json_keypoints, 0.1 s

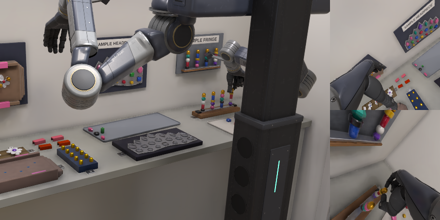R 454 -404 904, 3 -4 -100, 44 -89 5, 9, tips 17 29 107, 18 63 108, 7 45 63, -11 43 56, -22 42 51. L 355 401 1149, 0 0 -100, -100 0 0, 96, tips 15 12 123, 21 -106 124, 4 -106 125, -13 -107 122, -28 -104 102. Base. Camera -941 947 1434, 77 -55 -31, -57 -82 6
{"right": {"points": [450.6, -398.8, 1024.0, 447.3, -390.5, 903.5, 460.4, -416.9, 904.9], "thumb": [17.0, 29.3, 106.7], "index": [17.9, 62.9, 107.9], "middle": [6.9, 44.8, 63.3], "ring": [-10.5, 42.9, 56.3], "little": [-22.1, 41.8, 51.4]}, "left": {"points": [355.3, 401.3, 1268.9, 296.9, 401.1, 1149.1, 412.9, 401.1, 1148.7], "thumb": [15.0, 12.0, 123.1], "index": [21.1, -105.6, 124.2], "middle": [4.0, -106.2, 125.3], "ring": [-12.6, -106.9, 121.5], "little": [-28.2, -104.4, 102.2]}, "base": [0.0, 0.0, 0.000]}

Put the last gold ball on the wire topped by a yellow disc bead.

{"right": {"points": [450.7, -398.8, 1023.9, 446.1, -389.3, 903.2, 460.7, -418.6, 904.8], "thumb": [16.9, 27.1, 106.2], "index": [17.1, 66.7, 107.9], "middle": [6.9, 44.8, 69.3], "ring": [-9.5, 39.9, 60.3], "little": [-22.1, 40.8, 54.3]}, "left": {"points": [354.8, 401.2, 1269.0, 296.5, 401.0, 1149.2, 412.5, 401.0, 1148.9]}}
